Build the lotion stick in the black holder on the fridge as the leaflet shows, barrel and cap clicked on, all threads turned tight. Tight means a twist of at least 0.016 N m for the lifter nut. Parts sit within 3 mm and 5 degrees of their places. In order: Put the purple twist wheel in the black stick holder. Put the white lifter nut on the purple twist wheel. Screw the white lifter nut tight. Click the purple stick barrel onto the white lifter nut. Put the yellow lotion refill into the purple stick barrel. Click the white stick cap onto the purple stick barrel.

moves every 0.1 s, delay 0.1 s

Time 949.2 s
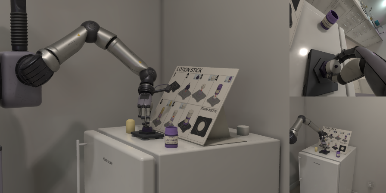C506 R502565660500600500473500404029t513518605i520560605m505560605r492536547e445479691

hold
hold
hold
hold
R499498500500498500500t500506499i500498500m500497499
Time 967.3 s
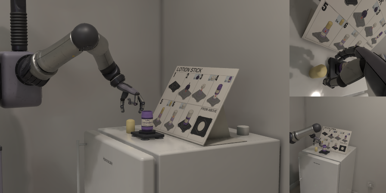C506 R485557682500600499599500489056t512505605i520573605m505574605r492533555e451486615

R498503501
hold
hold
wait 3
R500500502
hold
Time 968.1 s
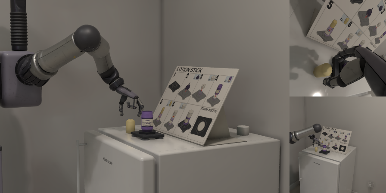C506 R485559683499600500599501490056t512505605i520573605m505574605r492533555e451486615

hold
hold
hold
R499504500t500505500i500495500m500495500
R499509500500500499500
R499515500i500495500m500495500
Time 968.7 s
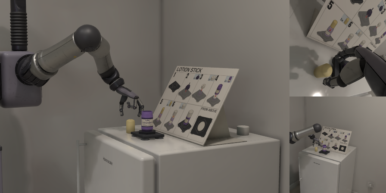C506 R485560683500600500599500490052t512507605i520571605m505571605r492533555e452486616

R499517500t500504500i500495500m500495500
R499515500t500504500i500495500m500495500
R500511501t500504500i500495500m500495500
R500506501t500504500i500495500m500495500
Rt500504500i500495500m500495500
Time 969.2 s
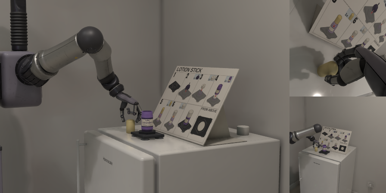C506 R485566683500600500600500490038t512512605i520564605m505564605r492533555e454488618

Rt500504500i500495500m500495500
Rt500504500i500495500m500494500
Rt500505500i500495500m500494500
Rt500502500i500499500m500499500
Rt501507499i500498500m500498499r500500499
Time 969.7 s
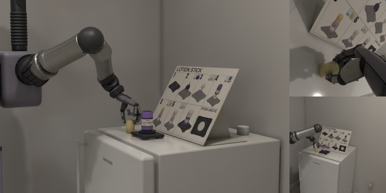C506 R485566683500600500599500490030t512515605i520558606m505558606r492533555e454488618

Rt501509498i499498499m500498498r500500497
Rt501510498i499495499m500495498
R499498500
R499488500r500500498
R501474499r500500498
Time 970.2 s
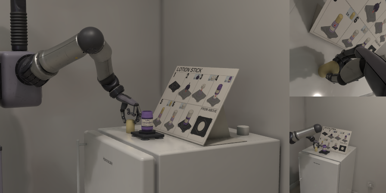C506 R485566683500600500599500490029t513517604i520559606m505558605r492534552e454487617

R506456492
R512443483t500509499r500501498e477510465
R521440471e478535457
R528446461e483554459
R532459455e486557467
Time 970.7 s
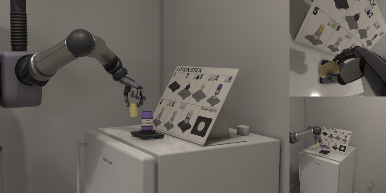C506 R491544674500600501600500490029t513516605i520558606m505558605r492534549e446495604

R532473455r500501499e488547477
R525489465e491533486
R517500476
R508505488
hold
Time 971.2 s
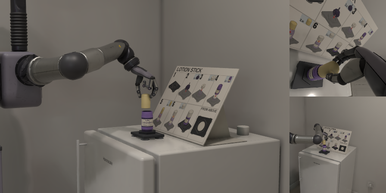C506 R502539661500600500600500490029t513516605i520558606m505558605r492535549e442510597

hold
hold
hold
R500503501
R500506502501500500500
R500511502
